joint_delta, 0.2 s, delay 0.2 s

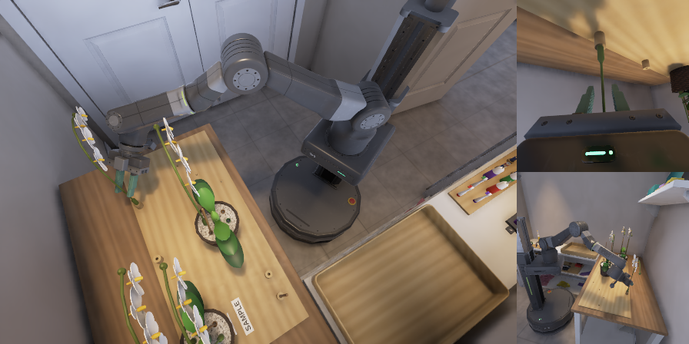R joints 43 69 37 53 59 -84, 717 -447 137, 73 26 -63, -33 94 1, 32. Torso joints 489. Base. Camera 708 57 874, -37 -26 -89, -62 79 2

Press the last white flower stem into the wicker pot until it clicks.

R500503497500500500468 B500500500
